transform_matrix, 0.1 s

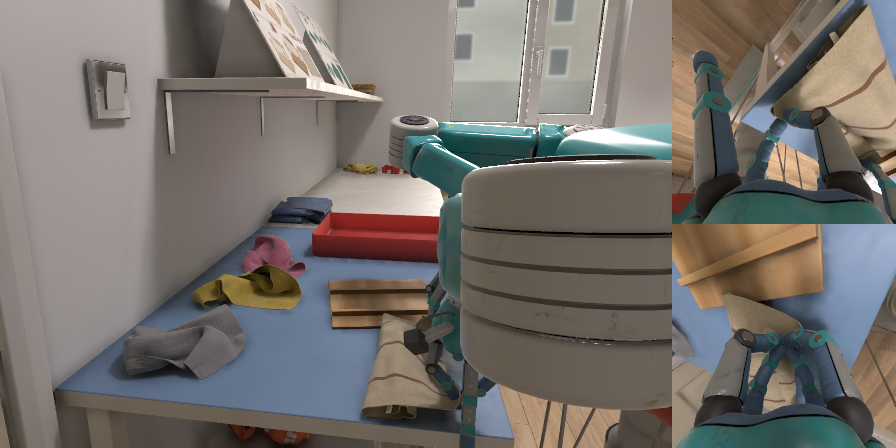R 329 -65 35, 41 -2 -91, -61 74 -29, 4, tips 0 -9 120, 9 0 119, 0 8 119, -5 0 118. L 317 134 37, 3 -12 -99, 100 -5 3, 0, tips 0 8 122, 84 0 118, 0 -4 120, -75 0 122. Base. Camera 405 646 371, 12 -96 -24, -99 -13 0
right matrix: -0.681 -0.608 0.409 0.329 -0.671 0.741 -0.016 -0.065 -0.293 -0.286 -0.912 0.035; gripper: 0.004; thumb: 0.000 -0.009 0.120; index: 0.009 0.000 0.119; middle: 0.000 0.008 0.119; ring: -0.005 0.000 0.118
left matrix: 0.058 0.998 0.027 0.317 0.991 -0.054 -0.121 0.134 -0.119 0.034 -0.992 0.037; gripper: 0.000; thumb: 0.000 0.008 0.122; index: 0.084 0.000 0.118; middle: 0.000 -0.004 0.120; ring: -0.075 0.000 0.122
base: 0.000 0.000 0.000

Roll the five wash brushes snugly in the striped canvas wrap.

right matrix: -0.681 -0.609 0.407 0.327 -0.671 0.742 -0.013 -0.065 -0.294 -0.281 -0.914 0.034; gripper: 0.000; thumb: 0.000 0.005 0.110; index: -0.013 0.000 0.104; middle: 0.000 -0.014 0.103; ring: 0.013 0.000 0.104
left matrix: 0.052 0.998 0.018 0.316 0.991 -0.050 -0.122 0.134 -0.121 0.024 -0.992 0.037; thumb: 0.000 0.002 0.118; middle: 0.000 0.002 0.115
